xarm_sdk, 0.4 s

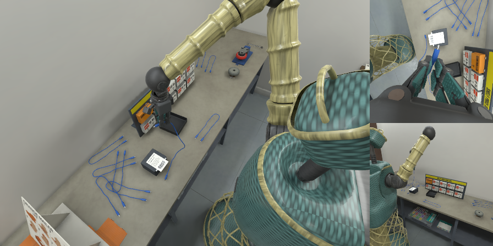R 571 -136 1253, 3 4 -100, 77 -64 0, 10. Base. Camera 283 292 1912, 24 -54 -81, -94 -35 -4
arm.set_servo_cartesian([570.9, -135.9, 1252.6, 179.9, -3.0, 50.4])
arm.set_gripper_position(79)
base.move(0.0, 0.0, 0.0)

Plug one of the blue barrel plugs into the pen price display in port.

arm.set_servo_cartesian([663.8, -204.0, 1271.5, 179.6, -2.7, 33.9])
arm.set_gripper_position(0)
